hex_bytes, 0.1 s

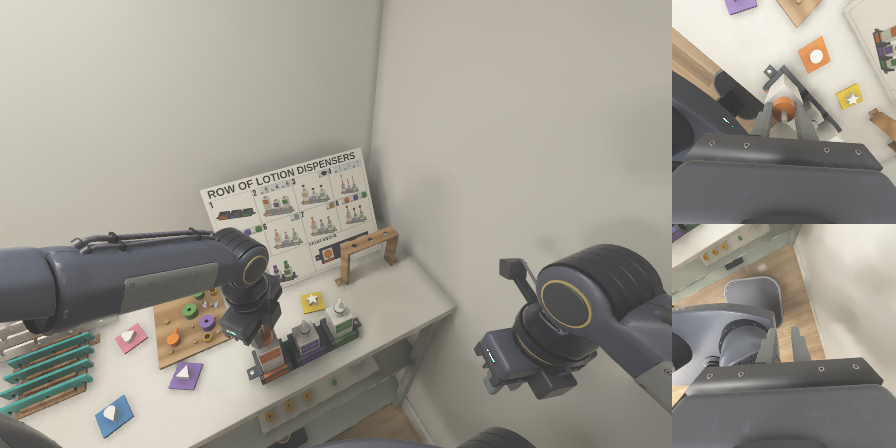R 231 457 160, 0 100 0, 99 0 17, 20. L -140 558 283, 0 100 0, 38 0 92, 31. Base. Camera 697, 0 69 72, 100 0 0

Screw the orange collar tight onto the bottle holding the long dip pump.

800800800800800800D1C7FC8048017FA7FDAA3CEE800800800
